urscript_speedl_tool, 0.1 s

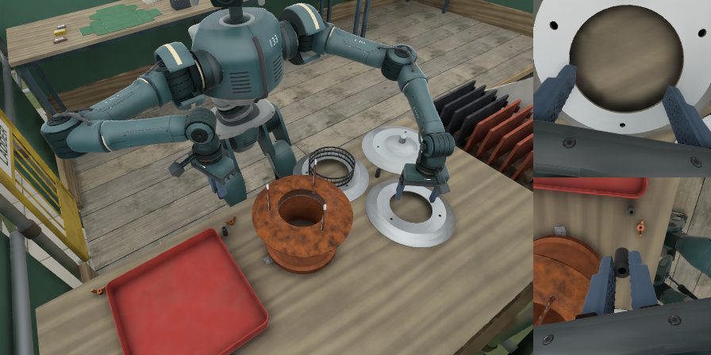R -165 606 527, 0 100 0, -78 1 63, 15. L 405 765 602, 0 100 -1, -99 0 15, 88. Base. Camera 829, -5 73 68, 100 7 0

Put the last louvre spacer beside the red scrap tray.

speedl(in_tool([0.053, 0.129, 0.188, 0.01, 0.00, -0.41]), a=5) # right
rq_move(255) # right
speedl(in_tool([0.000, 0.000, 0.000, 0.00, 0.00, 0.00]), a=5) # left
rq_move(50) # left
set_base([0.000, 0.000, 0.00])
